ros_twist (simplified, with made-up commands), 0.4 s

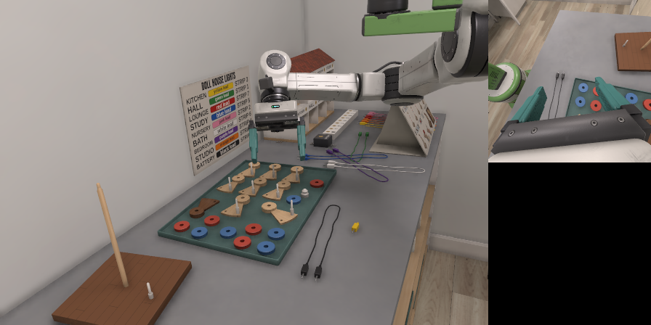R 688 18 219, -30 62 -72, 90 44 0, 94. Base. Camera 351 672 509, 51 -77 -38, -85 -51 -10

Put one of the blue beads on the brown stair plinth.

twist: {linear: {x: 0.015, y: 0.051, z: -0.107}, angular: {x: 0.00, y: 0.00, z: 0.00}}
gripper: {position: 0.054}
cmd_vel: {linear: {x: 0.000, y: 0.000}, angular: {z: 0.000}}
